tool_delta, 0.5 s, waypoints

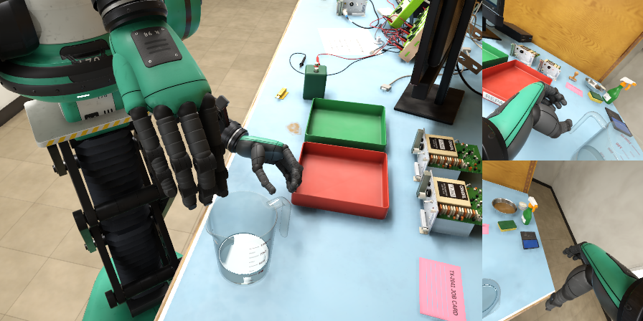R -58 261 330, 0 100 0, 51 0 -86, 96, tips 15 -12 123, 21 106 124, 4 106 125, -13 107 122, -28 104 102. L 77 550 595, 26 39 -88, -96 4 -26, 31, tips 15 -24 124, 21 -70 125, 4 -70 125, -12 -70 122, -27 -73 109. Camera 1557, -1 63 78, 100 1 0

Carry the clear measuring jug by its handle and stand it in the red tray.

R501500500 L497519501495509495499t500500500m500501500l500500500
